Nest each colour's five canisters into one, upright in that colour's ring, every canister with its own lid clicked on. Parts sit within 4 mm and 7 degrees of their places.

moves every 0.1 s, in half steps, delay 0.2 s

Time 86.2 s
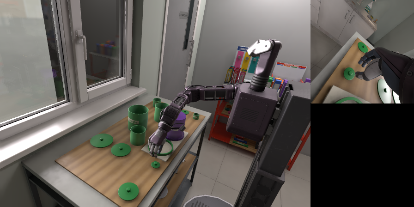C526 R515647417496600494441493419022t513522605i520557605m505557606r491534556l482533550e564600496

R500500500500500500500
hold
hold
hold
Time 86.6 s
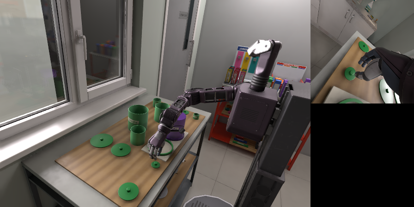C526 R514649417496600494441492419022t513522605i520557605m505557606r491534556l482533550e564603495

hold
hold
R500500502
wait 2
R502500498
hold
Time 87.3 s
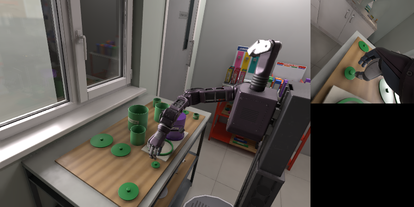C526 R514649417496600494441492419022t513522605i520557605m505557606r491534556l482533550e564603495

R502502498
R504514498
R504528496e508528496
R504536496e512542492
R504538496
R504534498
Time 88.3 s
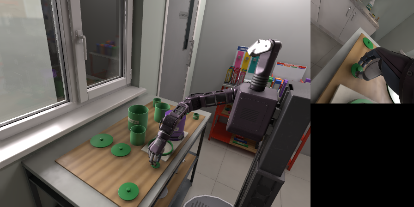C526 R515658416496600494441493419017t513525605i520555605m505554606r491534556l482533550e567611494

Rt500506499i500495500m500499499
Rt500501499i500495500
Rt500505498i500498499m500496498
Rt501509497i499497498m500493498r500500499l501500499
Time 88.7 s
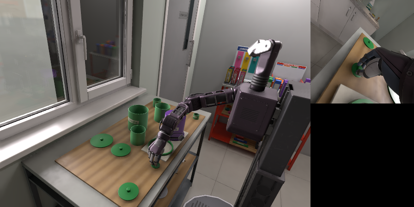C526 R515659416496600494441492419010t513528605i520550606m505552606r491534556l482533550e567611493

R500494500t501514496i499496498m500491497r500500497l501500498
R500480500t501515496i499495498
R502452502l501500498
R506422506t501513496r500500498l501500498
R512400516r500500498
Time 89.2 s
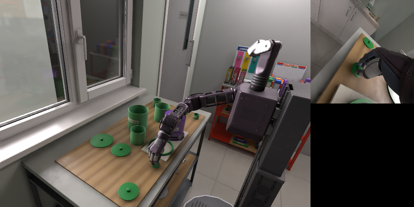C526 R515657416496600494441493419008t513529605i520549605m505550606r492534553l482533549e567610494

R521392530e495438544
R529396547500498500500r500500498l500500498e501420562
R539406563e514424576
R548420575e528438585
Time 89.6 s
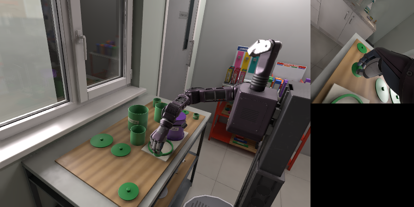C526 R517640419495600494441492419008t513530605i521549605m505551606r492533552l483533547e565601499

R554432585500496498500r500500498l500500498
R556446591
R558456595500496498500
R560466597500496498500
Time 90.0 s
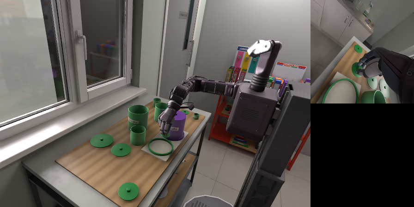C526 R526623434495600494442492419008t513530605i521549605m505551606r492533550l482533545e570588516

R562474599500494500500r500501499l500501500
R564482601
R564486603502494498500
R564492603502494498500e603500572
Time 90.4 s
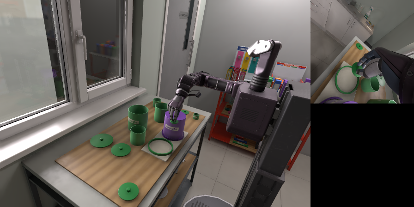C526 R537615453495600493445492417008t513530605i521549605m505551606r492533548l482533544e583586533

R564494601500494498500e609502562
R564498603500494498500e617506556
R562500601r500501499l500501499
R562506603500496498500
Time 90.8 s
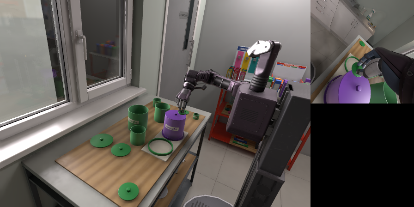C526 R550613474495600493448492415008t513530605i521549605m505551606r492534548l482534544e603586548

R564508603500494498500
R562512603500494498500
R562514603500494500500r499501500
R562518601
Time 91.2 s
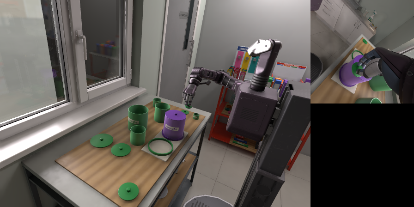C526 R562614495496600493451492413008t513530605i521549605m505551606r492535547l482535543e626588555

R562526601502496498500
R560534599502496498500
R558542595
R554552589500496500500
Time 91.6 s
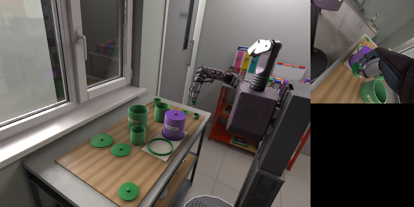C526 R574617515496600493453492412008t513530605i521549605m505551606r491536547l482535543e647589555

R550566581
R541580567
R531590549
R519582530
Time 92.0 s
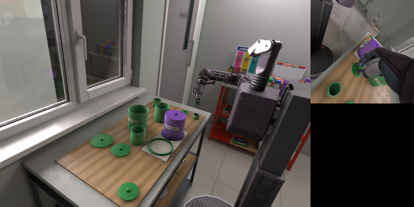C526 R585627534496600492456491411008t513530605i521549605m505551606r491536547l482535543e660588553

R508564514
R500536502
hold
R500502498502498500500
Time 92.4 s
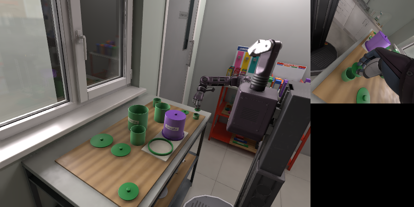C526 R590643541496600492456491411008t513530605i521549605m505551606r491536547l482535543e662591552

R500498498
hold
hold
hold
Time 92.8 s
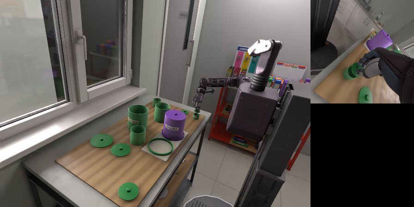C526 R590645542497600493456492410008t513530605i521549605m505551606r491536547l482535543e662591552

hold
R496500496
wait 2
R500498498
hold
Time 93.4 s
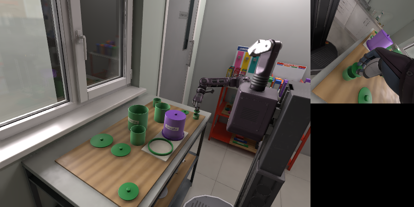C526 R590645541497600493457492410008t513530605i521549605m505551606r491536547l482535543e661591552

R500500498
R502510498
R504518500
R504520500
R502520498
R500518496e496498502
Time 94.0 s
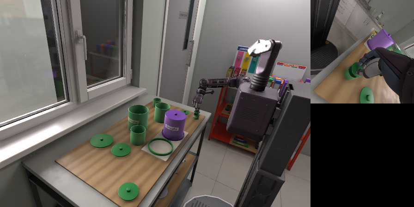C526 R590648541496600493456492410008t513530605i521549605m505551606r491536547l482535543e662592552

R498518498
R498520500498502502500
R500524500494502502500
R500528502490500504500
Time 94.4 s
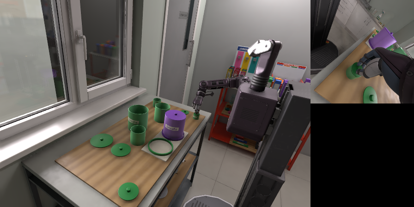C526 R590651541496600493457492410008t513530605i521549605m505551606r491536547l482535543e661592552

R500536502488500504500
hold
R498536498
hold
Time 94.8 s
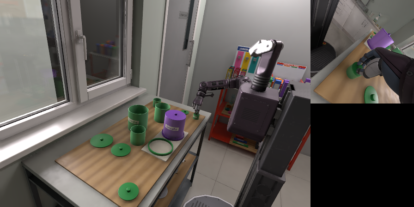C526 R590652542493599488456486411008t513532604i521552606m505553607r491536547l482535543e660593552

hold
R496522496
R496506496
R490478498
R482452504498504500500
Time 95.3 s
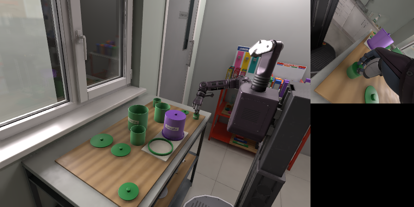C526 R590652542493599487456486411007t514533603i521552606m505553607r491536547l482535543e660593552

R458438517498516502500
R435442529500528502500
R423456538500536500500t500513496i498495499m500493497
R423468540500540500500
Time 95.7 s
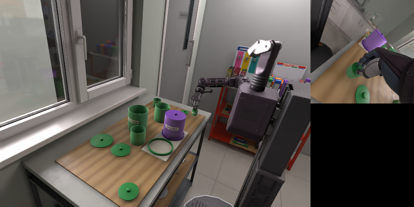C526 R585644544492599487450484415008t513530605i521550605m505551606r491536547l482535543e660592553

R427476537500540500500
R433478533500540500500
R435480531502540500500e472496505
R437482529502540502500e472494505
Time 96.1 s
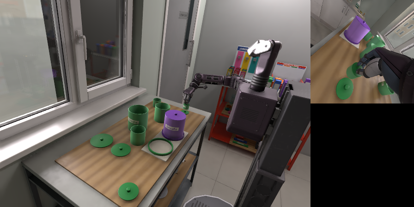C526 R570637552490599489429485431008t513531605i520551606m505551606r491536547l482535543e652593554

R439484529502540502500e470494505
R441486527500540502500
R441486529500542500500
R441486529500540500500
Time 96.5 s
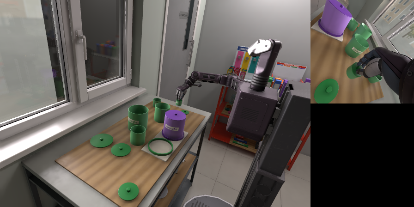C526 R557634559487599493413485453008t513531605i520551606m505551606r491536547l482535543e645593555

R439486529502540500500
R439488529502540502500
R439488529502540500500
R435488531502540500500
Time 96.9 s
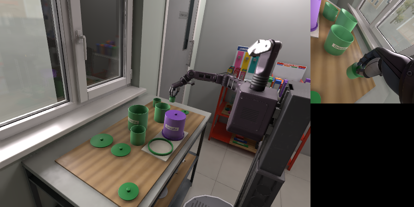C526 R545632565485599496403485479008t513531605i520551606m505551606r491536547l482535543e638592556

R429490533502542500500
R427494533502540500500e434488489
R425498536502538502500e424492486
R427506535502534500500t501514494i499495498e416494480
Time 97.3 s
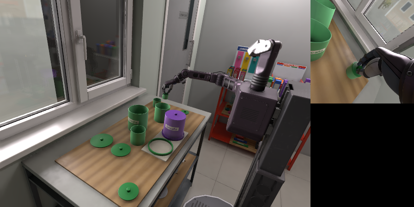C526 R531630572485599501401485506008t513531605i520551606m505551606r491536547l482535543e627591555

R445516527500524500500
R468520515502514500500
R490516504
R498506500
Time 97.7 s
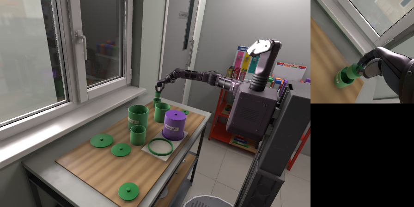C526 R518631579485599503405485526008t514531604i520551606m505552606r491536547l482535543e611590551

hold
hold
hold
hold
R502498496
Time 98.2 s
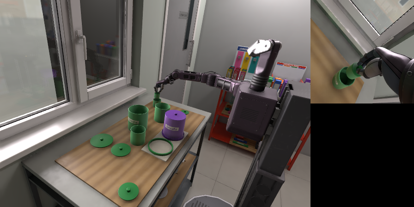C526 R517633579485599505405485527008t514531604i520551606m505552606r491536547l482535543e609591550

R504498496
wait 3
R502504494500500496500
R502508492500500492500
R502510494500500492500
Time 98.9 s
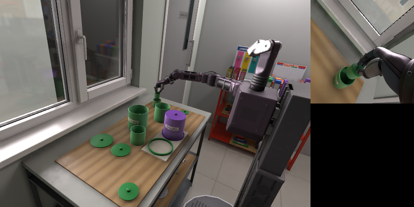C526 R517633579485599505405485527008t514531604i520551606m505552606r491536547l482535543e609591551

R502512494502500494500
R502524496
R500536496
R500550498
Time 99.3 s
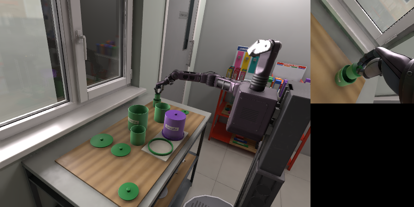C526 R518635579490599505404489527008t514531604i520551606m505552606r491536547l482535543e608591550

R500556496
R502550496
R502536498
R502522498
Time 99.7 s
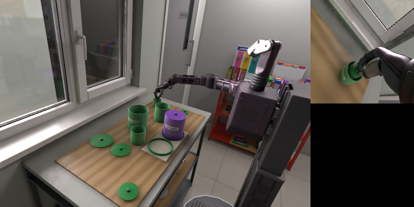C526 R518645578491599505404490527008t514531604i520551606m505552606r491536547l482535543e607596549

R500512496t500510497i500496499m499494498
R500506496t500503499i500499500m500498500
Rt500499500i500501500m500501500
Rt500497500i499503500m501503500
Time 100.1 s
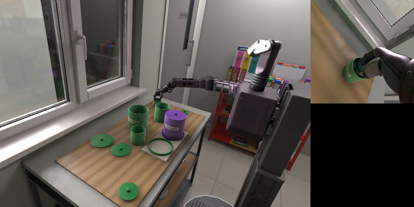C526 R518651578490599505404489527008t514531604i520551606m505552606r491536547l482535543e606599548

hold
Rt500498500i500502500
Rm500502500
Rt500498500
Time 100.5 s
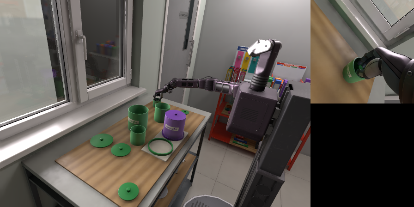C526 R518651578490599505404489527012t514529604i520554606m506554606r491536547l482535543e606599548

hold
Rt500497500m500503500
hold
hold
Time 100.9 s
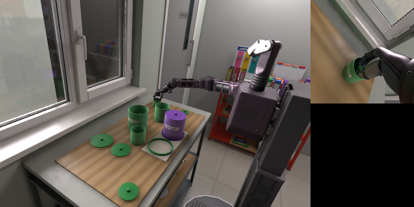C526 R518651578490599505404489527012t514529604i521554606m506554606r491536547l482535543e606599548

Rt500496501m500504501
hold
hold
Rm500504501
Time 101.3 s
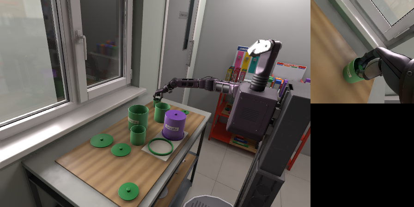C526 R518651578490599505404489527014t514528604i521554606m505554606r491536547l482535543e606599548

hold
Rm500504501
Rm500505501
Rt500496501
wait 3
Rm500504502
hold
R502492498
R502478498t500494501i500502500m500506501
R504458498500502500500t500491501i500503500m500506500r500500501l500500502
R510440494t499496500m500501498r500498505l500499503
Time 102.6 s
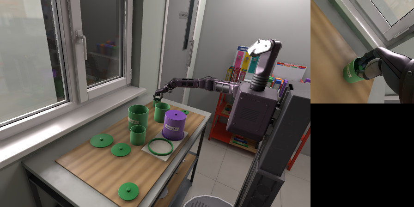C526 R518650578491599505404489527015t513527604i521554606m505556607r491536547l482535543e606599548

R534444483500508500500t499499500i499501500m500497498r500499504l501498505e550464523
R565460473498514500500m500496498l500499503
R593480464498522500500r500500502l500500503
R605494460498528500500l500500502
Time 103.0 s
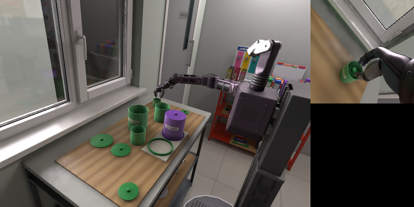C526 R520641578491599505405489529025t513521605i520557606m505560606r491534551l482534546e611594551

R609506458498534498500m500499500r500500502
R609512456496536498500
R609516456496536498500r500500502l501500501
R611520458496534498500
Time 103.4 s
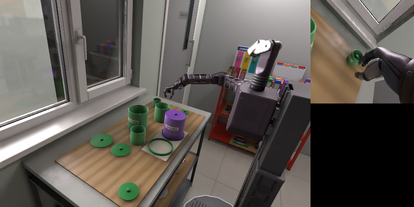C526 R540639571492599506412490546023t513521605i520557606m505557605r491534553l482533549e632591556

R605524460498530498500
R597530462498526498500
R573530471498518498500
R544530481498510498500
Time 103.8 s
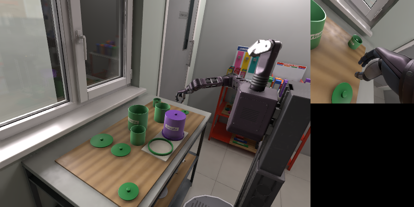C526 R562643563493600506425491565023t512521605i520557606m505557605r491534555l482533550e649591555

R520522490
hold
hold
hold
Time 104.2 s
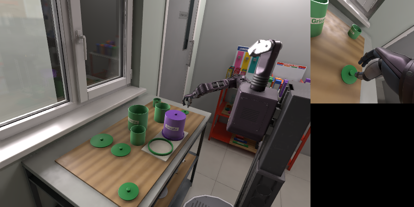C526 R572648559494600506431492572023t512521605i520557606m505557605r491534555l482533550e656592553

hold
hold
R498500500
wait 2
R498498498
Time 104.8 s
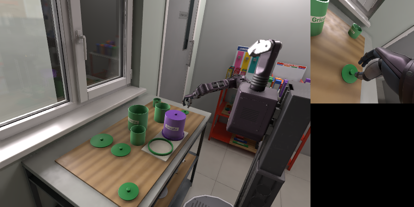C526 R572648559494600506431492572023t512521605i520557606m505557605r491534555l482533550e656592553

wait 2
R498514498
R498530496e494502502
R498540496
R498538498
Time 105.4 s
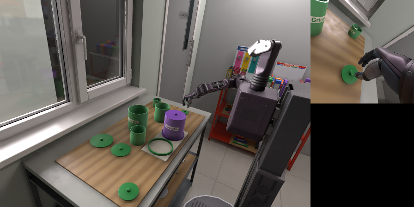C526 R572649559494600506431492572023t512521605i520557606m505557605r491534555l482533550e656592554

R500534498
R500526498t500507499i500493499m500495500
R500514498
R500506498m500495500
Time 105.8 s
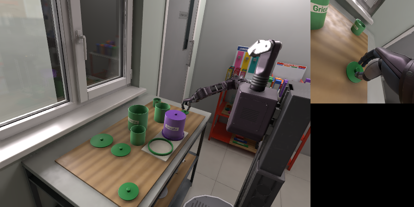C526 R572657559495600506431492572023t512521605i520557606m505557605r491534555l482533550e654594554

R500502498t500504500i500496500m500495500
Rt500499500i500501500m500495500
Ri500501500m500499500
Rt501505498i500498499m500498498
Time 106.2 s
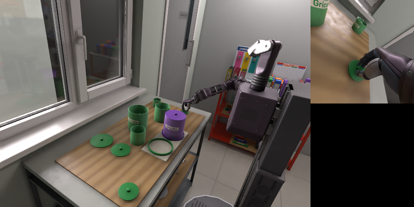C526 R572659559494600506431492572011t513527604i520551605m505551605r491534555l482533550e653595554

Rt501509497i499496499m500498498r500500498l500500498
R500492498t500506499i500498500m500499499
R500480498m500498499r500500498
R490460502t500505499i500497499r500500498l500500498
R474444509t501506498m500496499r500500498
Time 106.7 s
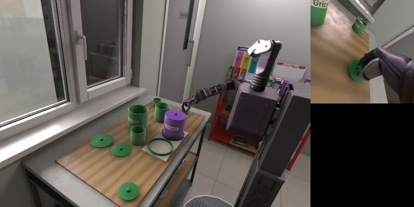C526 R572659559495600506431492572010t513528604i520550605m506551605r491534553l482533548e654595554

R448434517t501507498i499496499r500500498l501501498
R426440525t501508498i499496499m499495499r500500498l501501498
R409448532r500500498
R399456536i499495499r500501498l500500498
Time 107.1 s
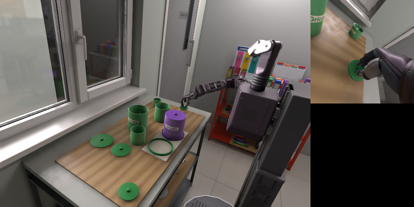C526 R567649561494600506431492572010t513528604i520550605m506551605r491534551l482533546e651592554

R397464536t500509497i499495498m500495498r500501498e404494502
R397468536t501511497l500500498e400492496
R399474536t501511496i499494498m500495497r500501498l500501499e402492490
R397478536i499495498e400498482
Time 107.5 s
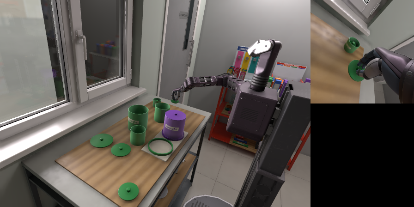C526 R548640568495600505431493572009t513528604i520550605m505550605r492535549l482534544e634592556

R399486536r500501499e397500474
R407498534e401502468
R429510527
R458520515
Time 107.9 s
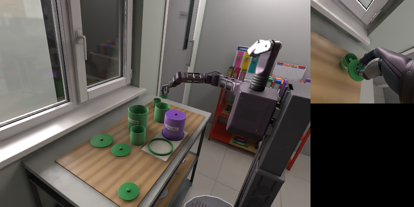C526 R528636575495600505431493572008t513529604i520550605m505550605r492536547l482535543e614591552

R482518506
R496512502
hold
hold
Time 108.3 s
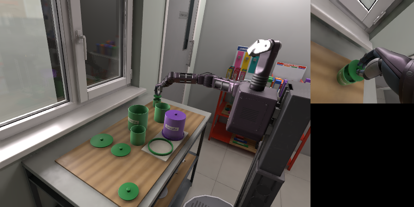C526 R517639579495600505431493572009t513529604i520550605m505550605r492536547l482535543e603592547

R500498496
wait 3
R502496496
hold
hold
